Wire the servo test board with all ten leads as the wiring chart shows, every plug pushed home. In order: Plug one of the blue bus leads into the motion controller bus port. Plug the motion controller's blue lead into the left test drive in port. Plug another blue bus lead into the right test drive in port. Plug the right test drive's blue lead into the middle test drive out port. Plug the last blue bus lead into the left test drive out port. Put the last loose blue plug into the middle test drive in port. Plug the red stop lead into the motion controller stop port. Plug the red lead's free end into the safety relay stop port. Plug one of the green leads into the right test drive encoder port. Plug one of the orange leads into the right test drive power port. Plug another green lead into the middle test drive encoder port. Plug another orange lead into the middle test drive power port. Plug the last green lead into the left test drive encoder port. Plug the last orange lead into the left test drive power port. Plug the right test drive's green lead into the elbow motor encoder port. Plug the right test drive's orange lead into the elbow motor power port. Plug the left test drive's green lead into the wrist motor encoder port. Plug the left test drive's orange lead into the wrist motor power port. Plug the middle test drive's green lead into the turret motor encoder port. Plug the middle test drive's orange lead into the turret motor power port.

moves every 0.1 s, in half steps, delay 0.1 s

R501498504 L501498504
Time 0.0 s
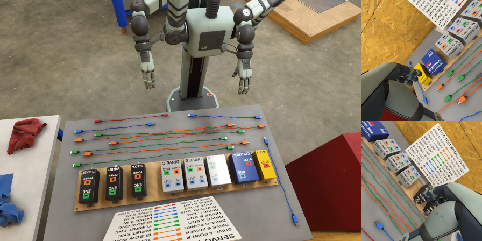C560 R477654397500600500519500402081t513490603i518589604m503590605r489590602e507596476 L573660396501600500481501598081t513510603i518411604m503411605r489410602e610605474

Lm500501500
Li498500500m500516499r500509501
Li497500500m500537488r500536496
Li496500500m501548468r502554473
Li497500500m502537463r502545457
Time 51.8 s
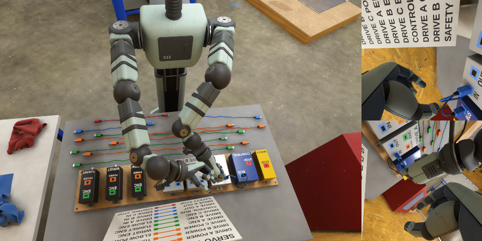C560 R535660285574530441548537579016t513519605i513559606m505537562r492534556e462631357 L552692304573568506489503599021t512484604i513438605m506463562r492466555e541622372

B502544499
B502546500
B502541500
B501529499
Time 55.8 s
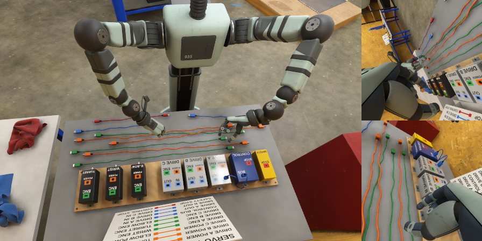C560 R484701355513598516582498443016t513519605i513559606m505537562r492534556e442589378 L554670334457564436575487436021t512484604i513438605m506463562r492466555e618591397

R411554575528554468500
R412556577528554468500e402584557
R413554576528554468500
R428556564524552467500
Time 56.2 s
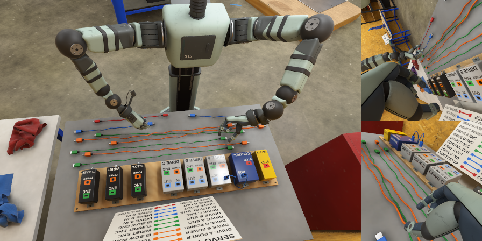C560 R466713372545586524552497414016t513519605i513559606m505537562r492534556e417607388 L554669334457564436575486436021t512484604i513438605m506463562r492466555e618591397

R450558547520548469500
R471556530513540472500
R488548513506534476500
R498530505501522487500
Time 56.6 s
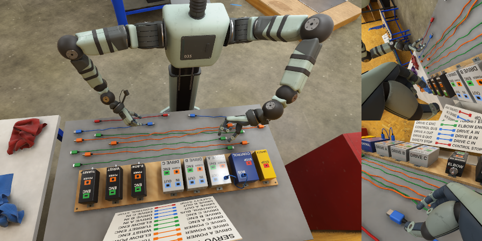C560 R457724380570570515521500402016t513519605i513559606m505537562r492534556e403626406 L554669334457564436576486436021t512484604i513438605m506463562r492466555e618591397

R501510502
hold
hold
R500498500500500500500
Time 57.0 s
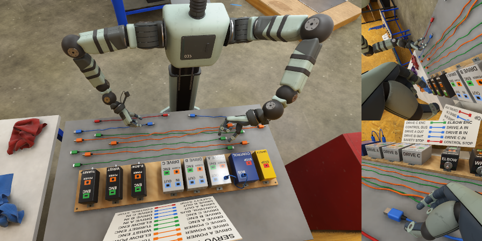C560 R457727380574567511514500401016t513519605i513559606m505537562r492534556e400633416 L554670334457564436576487436021t512484604i513438605m506463562r492466555e618592397

hold
R506500504
R522506507
R537512507
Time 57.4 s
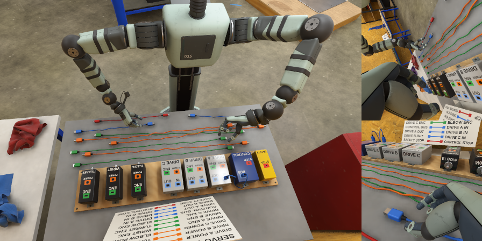C560 R458727380574567511514500401016t513519605i513559606m505537562r492534556e400633416 L554669334457564436576486436021t512484604i513438605m506463562r492466555e618591397

R543516507
R541518506
R527520504
R516520502
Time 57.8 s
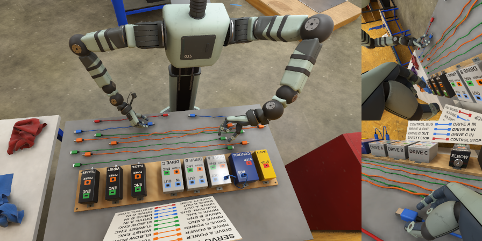C560 R466731381574567510514500401016t513519605i513559606m505537562r492534556e399642429 L554669334457564436576486436021t512484604i513438605m506463562r492466555e618591397

R507512502
hold
hold
R500498504t499501499
R500496504t499504500i500497500
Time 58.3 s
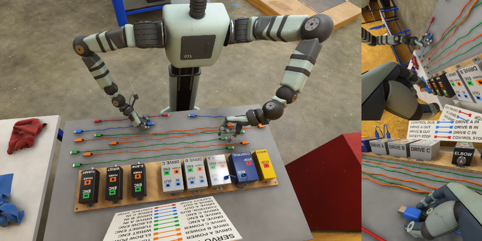C560 R467733381574567510514500401016t514519605i513559606m505537562r492534556e400647433 L554669334457564436576486436021t512484604i513438605m506463562r492466555e618592397

R501496502t499506500i500494500
R501496502i500494500
Rt500505500i500494500
Rt500505500i500493500
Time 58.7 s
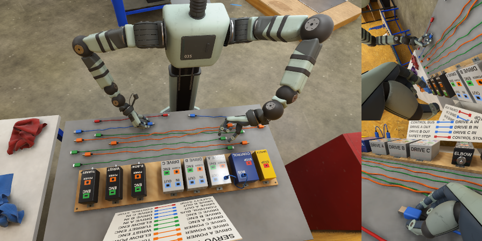C560 R467733381574567511514500401009t513524605i513555606m505537562r492534556e400646432 L554670334457564436576486436021t512484604i513438605m506463562r492466555e618592397

Rt500502499i500498499
Rt500505498i501494498m500500499r500500499
Rt501510497i502490496m500500497r500500498
Rt501513496i502488496r500500497
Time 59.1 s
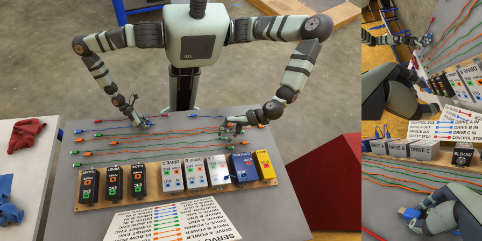C560 R467733381574567511514500401007t513525605i513553606m505537562r492534555e400646432 L554669334457564436576486436021t512484604i513438605m506463562r492466555e618591397

Rm500500497
Rm500500497r500500498
Rr500500498
Rm500500497r500500498
hold
Rm500500497r500500498
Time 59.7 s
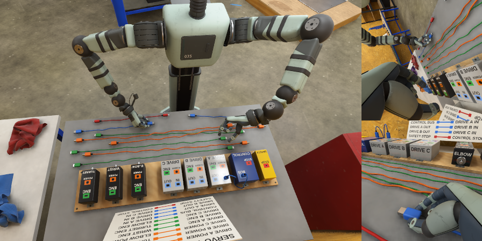C560 R467733381574567511514500401006t513526604i513552605m505537557r492534551e400646432 L554669334457564436576486436021t512484604i513438605m506463562r492466555e618591397

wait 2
Rm500501498r500501498
hold
R502498499
R503498497
R503500497r500501499
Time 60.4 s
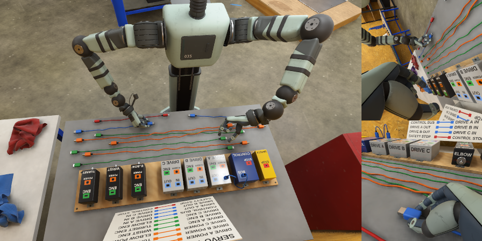C560 R467733381574567511514500401006t513526604i513552605m506538553r492535548e400646432 L554669334457564436576486436021t512484604i513438605m506463562r492466555e618591397

hold
hold
R499468503
R501438502
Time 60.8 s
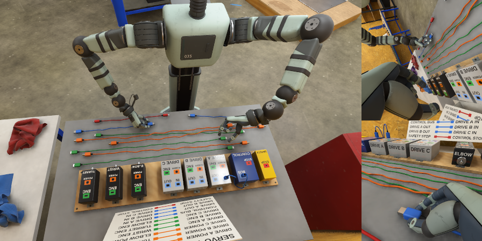C560 R467732380574567510514500401006t512526604i513552605m506538553r492536547e400647432 L554670334457564436576486436021t512484604i513438605m506463562r492466555e618591397

R510426503500496500500t502511497e514398351 Le499502498
R515426499500492500500e533408363
R513418495500486500500
R517408500499478498500t501510497i502490497
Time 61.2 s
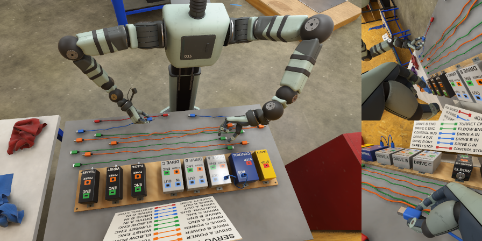C560 R468717380573567514518500402006t513526604i513552605m506538553r492536547e403628407 L554670333457564436576487436021t512484604i513438605m506463562r492466555e618591396

R522400502499472498500
R526398501500468500500 L502498506
R527398498500466500500i501490497
R529400497500466500500
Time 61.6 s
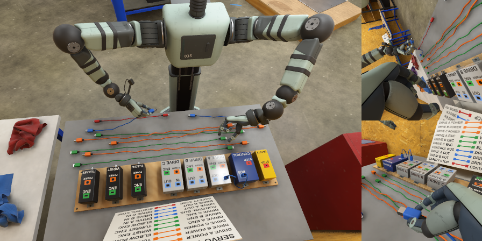C560 R473696380568567529539500408006t513526604i514552605m506538553r492536547e415605392 L554670334457564436576486436021t512484604i513438605m506463562r492466555e618591396

R529400497500464500500
R530400499499464498500
R534404500499466498500
R542408499500466500500
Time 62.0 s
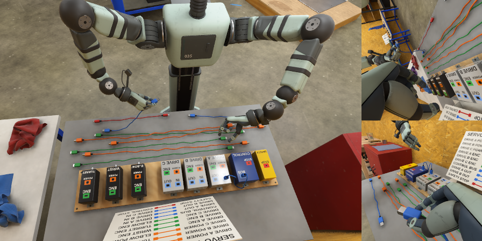C560 R479675380559567545561500421006t513526604i513552605m506538553r492536547e431583391 L554670334457564436576487436021t512484604i513438605m506463562r492466555e618591396

R553412499502464499500
R564422499502466499500
R572434498499468498500
R580444497499468498500
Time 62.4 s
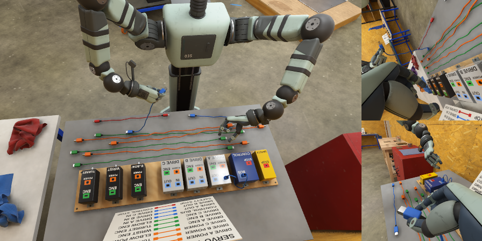C560 R490657379545567559579501439006t513526604i513552605m506538553r492536547e444570397 L554670334457564436576486436021t512484604i513438605m506463562r492466555e618591396

R585454499500470500500
R587462499500474500500
R590466500499476498500
R590468500499474498500
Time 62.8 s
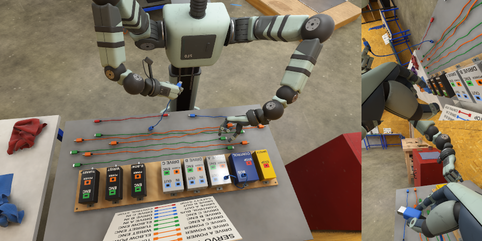C560 R508648379531567567590501457006t513526604i513552605m506538553r492536547e454567396 L554670334457564436576486436021t512484604i513438605m506463562r492466555e618591396

R590472500499474498500e536514471
R587478499496474500500e540518470
R569500501490478502500
R538538505482486503500
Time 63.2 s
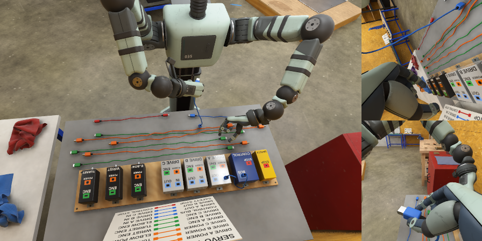C560 R527643378517569570597500476006t513526604i513552605m506538553r492536547e463569391 L554670334457564436576486436021t512484604i513438605m506463562r492466555e618591397

R511566502474492504500
R497576493469494503500
R490572478465492505500
R486564458461492504500
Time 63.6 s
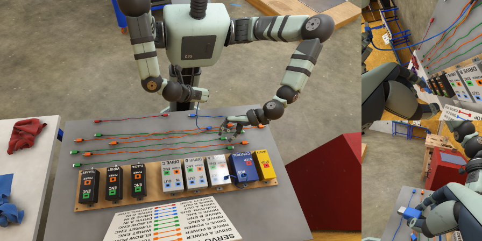C560 R530657376510582557599500483006t513526604i513552605m506538553r492536547e474570388 L554670334457564436576486436021t512484604i513438605m506463562r492466555e618591397

R482554443459492505500 L497502497
R481548434459492505500 L490508491
R479544429458492503500 L483514483
R478542427458490503500 L478520476498498501500
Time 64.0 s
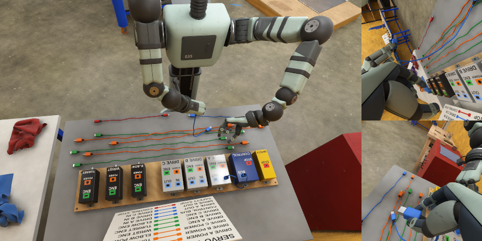C560 R526669363504595531599499490006t513526604i513552605m506538553r492536547e482572386 L553671332457564436575487436021t512484604i513438605m506463562r492466555e618592396

R478540427458492503500 L476524471496496501500
R478542427458492501500 L473530468496496501500
R478540427458492501500 L470532462496496501500
R478538427460492501500 L467534459496498501500
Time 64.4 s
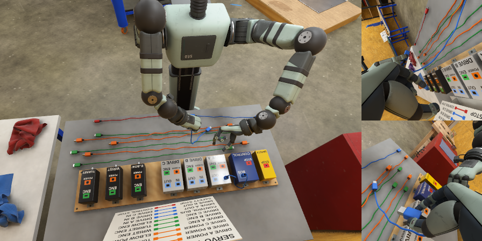C560 R521679345501600501600499496006t513526604i513552605m506538553r492536547e485577382 L548677325458562434577486438021t512484604i513438605m506463562r492466555e614597389

R478536425461492500500 L467536459496496501500
R477536423461492500500 L466538457494496502500
R477534423461492498500 L467534459494496502500
R478534425461492498500 L469532463
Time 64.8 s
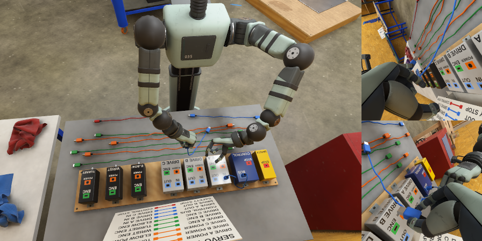C560 R517686327502596473600499503006t513526604i513552605m506538553r492536547e485584375 L541685315458560431579486440021t512484604i513438605m506463562r492466555e607607382

R478534425461492498500 L470530467496496501500
R477534423461492498500 L473528470
R478536427463494497500 L479524474496498501500
R484542436467494498500 L483518479
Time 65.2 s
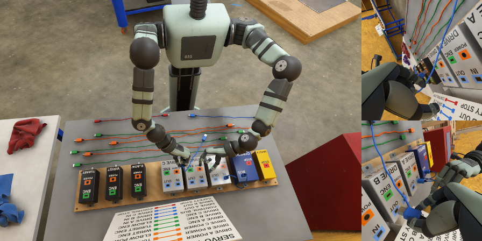C560 R512694309506585447600499509006t513526604i513552605m506538553r492536547e481595367 L535691308459558429580486442021t512484604i513438605m506463562r492466555e601616377

R490548452474496499500 L489510487498498501500
R497550469482496498500 L494504496
R501540487491498499500
R501518497496500500500 L501498504
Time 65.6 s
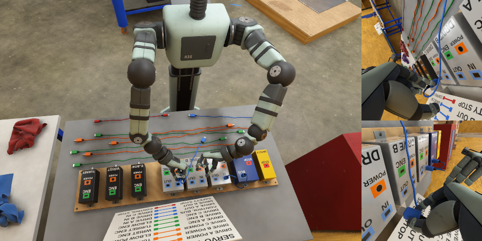C560 R510704299509575434599500513006t513526604i513552605m506538553r492536547e477609361 L532693305460557428581486443021t512484604i513438605m506463562r492466555e598621375

hold
R501498504
hold
hold
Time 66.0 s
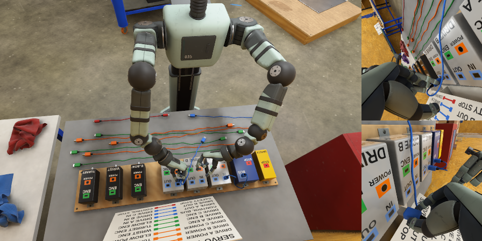C560 R510705299509574433599500513006t513526604i513552605m506538553r492536547e477612360 L533693305460557428581486443021t512484604i513438605m506463562r492466555e598621375

hold
L501498502
R499498503 L501498502
L501498502
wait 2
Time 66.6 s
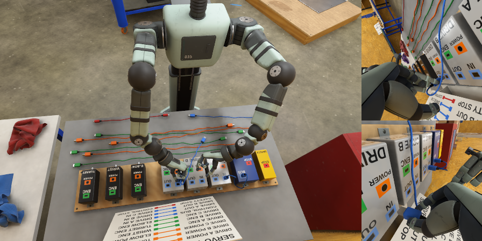C560 R510705299509574433599500513006t513526604i513552605m506538553r492536547e477612360 L533693305460557428581486443021t512484604i513438605m506463562r492466555e598621375

R494506496497500499500
R488514492497498497500
R490512495497498497500
hold
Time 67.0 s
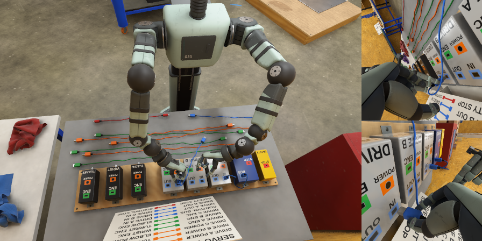C560 R509707298509573433599499513006t513526604i513552605m506538553r492536547e476615360 L533693305460557428581486443021t512484604i513438605m506463562r492466555e598621375

hold
L501498504
hold
hold
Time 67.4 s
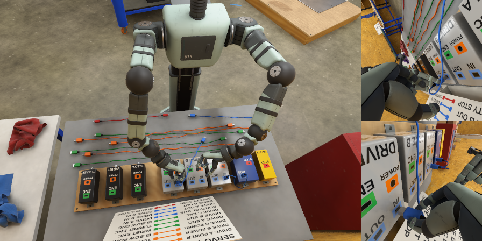C560 R509708297510573432599499514006t513526604i513552605m506538553r492536547e475616359 L533693305460557428581486443021t512484604i513438605m506463562r492466555e598621375

R501502502t501512497i502487496
R501508502t501513496
R501510502
R501508502i502487495
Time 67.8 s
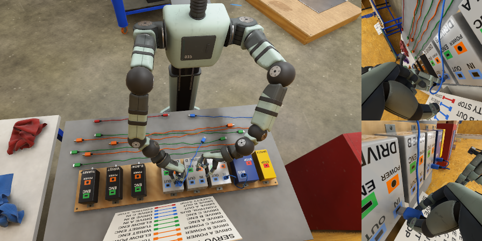C560 R509709297510573432599499514006t513526604i513552606m506538553r492536547e475617359 L533693304460557428581486443021t512484604i513438605m506463562r492466555e598621375

hold
hold
R499502503
hold
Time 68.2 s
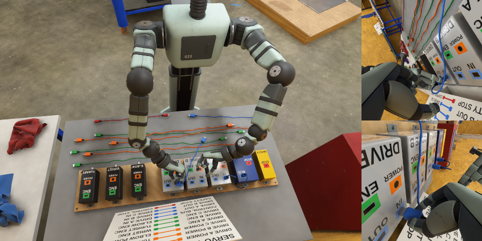C560 R509709297510572432599499514006t512526604i513552605m506538553r492536547e475618359 L533693305460557428581486443021t512484604i513438605m506463562r492466555e598621375

Rt502517494i503483494
R495508504t504528488i505473487m500499501r500500501
R491514504t505536481i507465479
R488520502i507465478
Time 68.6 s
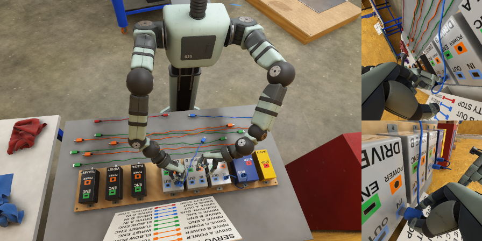C560 R509710297511572432599499514005t512527604i513552605m506538553r492536547e475618359 L533693305460557428581486443021t512484604i513438605m506463562r492466555e598621375

R485520501t506534481m500501499r500500499
R486518503
R488516502
hold
